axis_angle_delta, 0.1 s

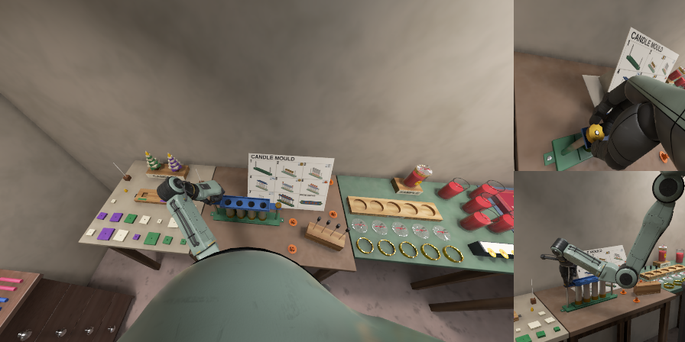R 572 116 166, 0 0 -100, 49 -87 0, 16, tips 12 39 147, 32 76 149, 7 72 147, -13 52 67. Base. Camera 104 -13 923, 62 -11 -78, -17 -99 0

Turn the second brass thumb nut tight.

position: 0.4 0.1 0.2; rotation: 0.12 -0.16 -0.98 1.0; gripper: 1.5; thumb: 0.0 -0.1 0.0; index: -0.1 0.1 0.0; middle: 0.0 0.1 0.0; ring: 0.0 0.0 0.0
base: 0.0 0.0 0.0
